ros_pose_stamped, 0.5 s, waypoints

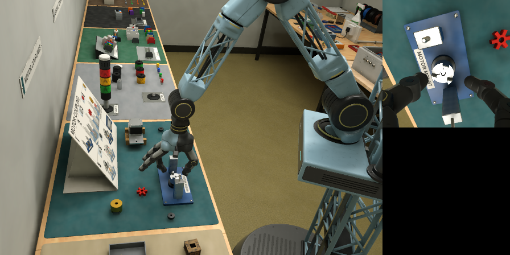R 593 185 83, 0 1 -100, 99 17 0, 57, tips 0 -41 176, 30 118 163, 0 39 178, -30 118 163. Camera 350 1156 930, 17 -82 -55, -96 -27 10
pose: {position: {x: 0.5928, y: 0.1852, z: 0.0830}, orientation: {x: -0.645, y: -0.765, z: -0.004, w: 0.004}}
gripper: {position: 0.0571}
thumb: {thumb_x: 0.0000, thumb_y: -0.0409, thumb_z: 0.1756}
index: {index_x: 0.0303, index_y: 0.1175, index_z: 0.1628}
middle: {middle_x: 0.0000, middle_y: 0.0395, middle_z: 0.1777}
ring: {ring_x: -0.0303, ring_y: 0.1175, ring_z: 0.1628}

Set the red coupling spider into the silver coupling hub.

pose: {position: {x: 0.6731, y: 0.2142, z: 0.1027}, orientation: {x: -0.809, y: -0.578, z: -0.087, w: 0.065}}
gripper: {position: 0.0580}
thumb: {thumb_x: 0.0000, thumb_y: -0.0415, thumb_z: 0.1756}
index: {index_x: 0.0303, index_y: 0.1249, index_z: 0.1565}
middle: {middle_x: 0.0000, middle_y: 0.0404, middle_z: 0.1775}
ring: {ring_x: -0.0303, ring_y: 0.1240, ring_z: 0.1575}
